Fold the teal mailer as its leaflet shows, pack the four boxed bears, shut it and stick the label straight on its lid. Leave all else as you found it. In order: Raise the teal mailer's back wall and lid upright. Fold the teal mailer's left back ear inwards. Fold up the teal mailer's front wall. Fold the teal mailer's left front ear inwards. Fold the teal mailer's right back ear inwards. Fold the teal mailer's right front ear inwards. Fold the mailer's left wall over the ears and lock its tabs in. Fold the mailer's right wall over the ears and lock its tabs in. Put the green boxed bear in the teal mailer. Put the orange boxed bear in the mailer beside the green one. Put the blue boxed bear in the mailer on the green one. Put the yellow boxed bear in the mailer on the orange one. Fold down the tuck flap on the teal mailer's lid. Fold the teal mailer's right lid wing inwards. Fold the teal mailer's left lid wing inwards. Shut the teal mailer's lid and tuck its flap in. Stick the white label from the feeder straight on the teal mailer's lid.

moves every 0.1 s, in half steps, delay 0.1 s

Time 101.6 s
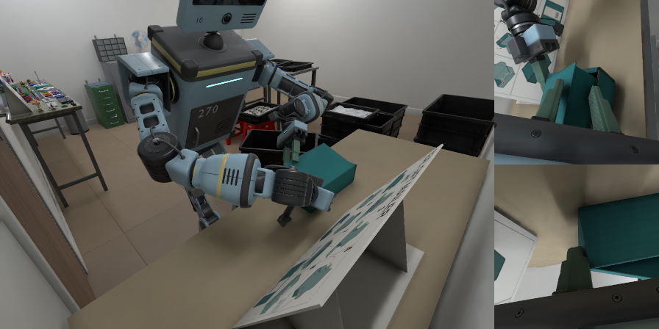C531 R547605384555559560426500568000e445567377 L528596410480561423447559561037e578575518

R459444438507508496500 L489512509549500543500
R435428417517524493500 L492514510545500536500
R420440431533544485500 L492516507540500532500
R414460448545558478500 L495520503532500527500
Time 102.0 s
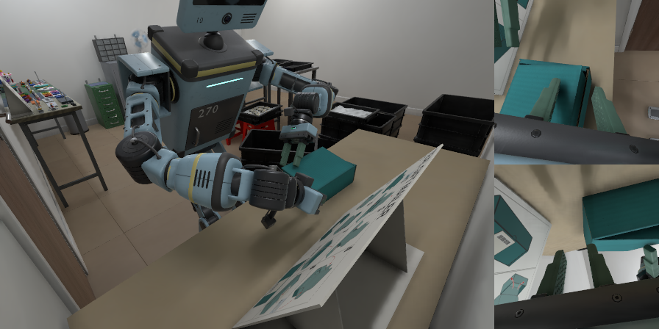C531 R534593370569547555440494580030e426566372 L527599411463573443436525573044e578570512

R415468455549562476500 L498524501524500521500
R416470456549562476500e347520520 L500518500514500512500e497500490
R415470455547564477500 L500510500506500506500
R416474456545560478500 L504492502
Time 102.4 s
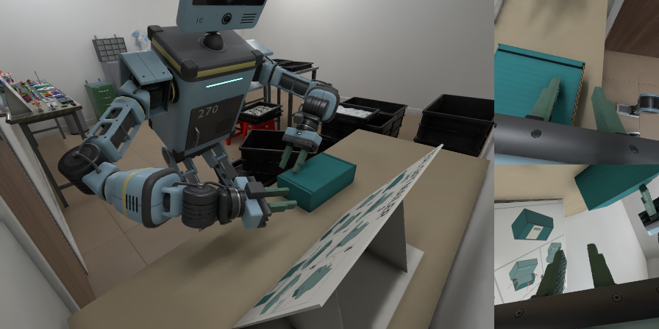C531 R515586360595517527479469593030e392571375 L526602412455575452434509575044e578571510

R426480460540552481500 L509474507
R433482461537546483500e421508539 L512458509500500500460
R439486464532542484500e437512539 L524464509500500500460
R445492465529538486500 L541474506501500502460
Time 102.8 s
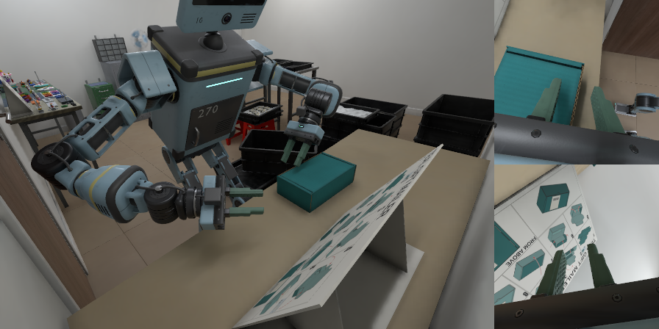C531 R500582352600501493506445583030e374573384 L529595413455575452434509575027e579567511

R447494464529536486500 L550482503502500503473
R443494459530538485500 L556484504
R432498447534544482500 L563478505504500502500
R420502435539548479500 L571476507504500502500
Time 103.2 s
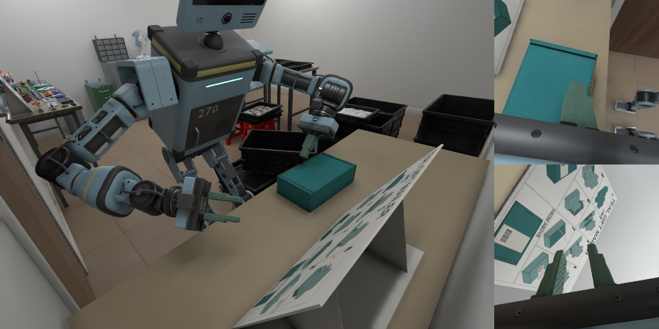C531 R487581342593495464520426564030e366584397 L542591414453575453434505575000e581565514

R411514415543552475500 L580474506502500503500
R404526396546556471500 L587474507503500505500
R406542383547554470500 L591470505503500505500
R415552378545548469500e560564527 L586472505505500504500
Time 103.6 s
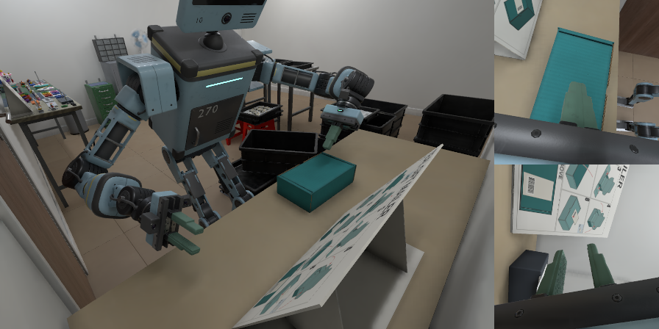C531 R466587321571497430521406526030e369600410 L561585416451574455434502575000e583561516

R422558372540544470500 L559482505
R433560377537538472500 L520494502
R457542414523526480500
R486516469
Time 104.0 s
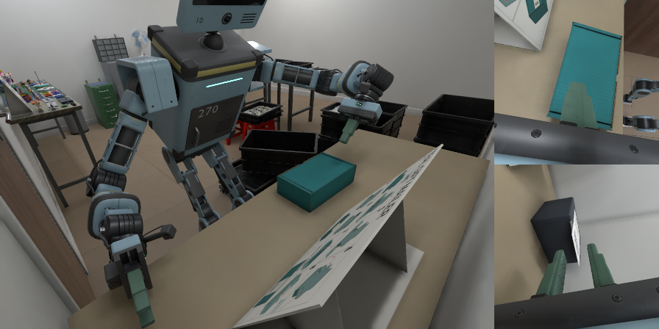C531 R452598297551505414504400497030e381607409 L568582417450574456434500575000e583559515

hold
hold
hold
R501500497502500499500
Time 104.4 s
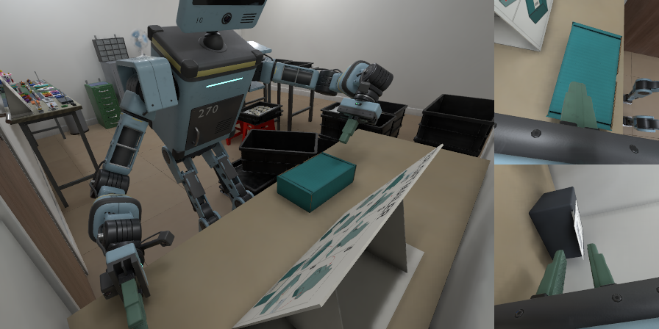C531 R451598297550505413504400497030e382607409 L568582417450574456434500575000e583559515

hold
L499500498
hold
hold
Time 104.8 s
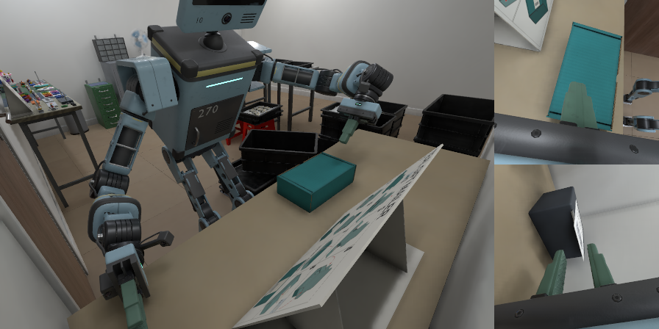C531 R451598296550505413503400496030e382607409 L568582416450574456434500575000e583559514

hold
R515500478
R527500454498500501500
R529500443 L502502499
R527500447
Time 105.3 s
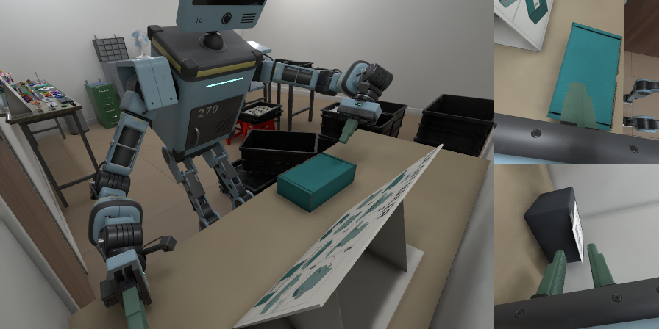C531 R455598290550505413503400497030e388604401 L568582416450574456434500575000e583559514

R515498470
R505500493
hold
R500500500501500502470
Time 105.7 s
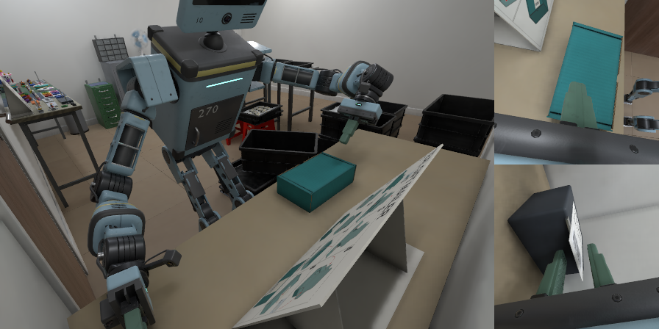C531 R458598284550505413503400497030e391602398 L568583416450574456434500575000e583559514

hold
hold
hold
hold
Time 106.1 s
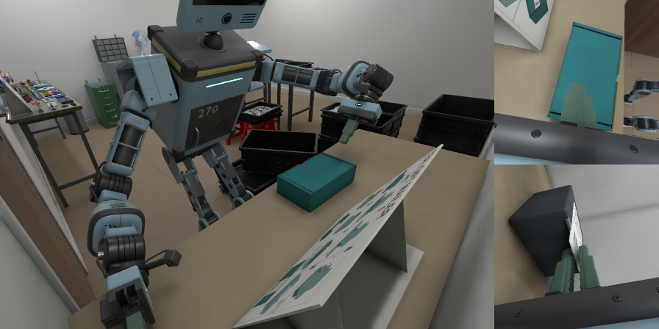C531 R458597284550505413504400496000e390602398 L568582416450574456434500575000e583559514

hold
hold
hold
R494482510497500506500
R489460520494500513500
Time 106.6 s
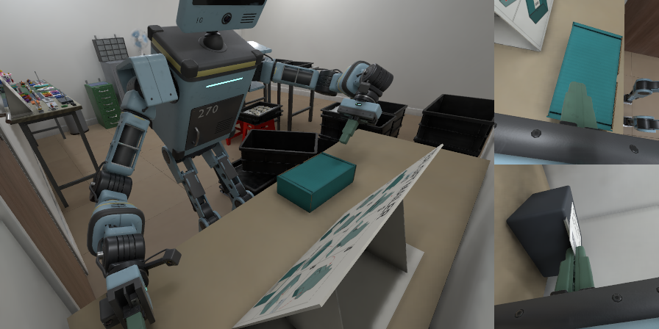C531 R458597284550505413504400496000e390602398 L568583416450574456434500575000e583559515

R485436534490500518500e466492509
R493426543492498521500e463486503
R524434565501498522500
R554446589514498520500
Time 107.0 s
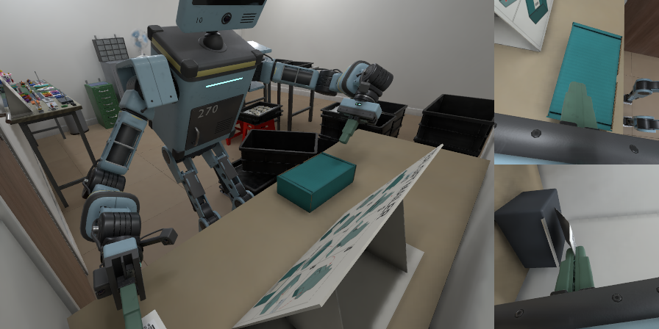C531 R457584293549508413518402502000e383600399 L568583416450574456434500575000e583559514

R570454600519498517500
R574458603522500515500
R577462603522500515500e560494467
R578462605522500515500e578494463
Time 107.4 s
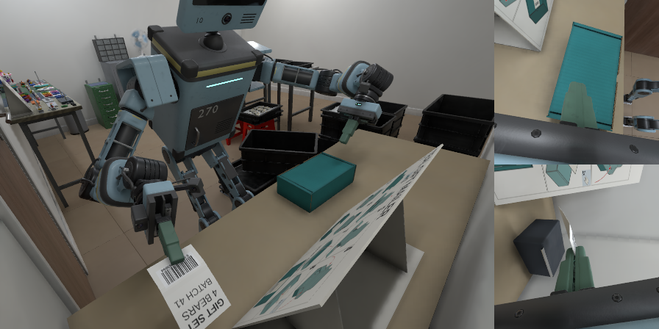C531 R472574315548527416531406487000e390599394 L568582416450574456434500575000e583559514

R577466608521500513500e594494466
R578470610518500510500
R579478611515500505500
R579486611510500501500
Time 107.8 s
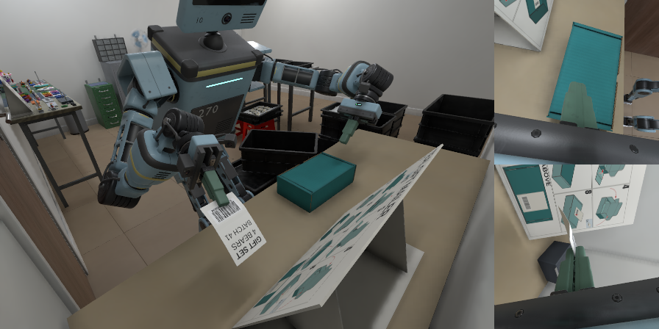C531 R489567339545542421539412475000e412598389 L568583416450574456434500575000e583559514

R577496612503502498500
R574504610499504494500
R574514610494504490500
R574522610489504485500
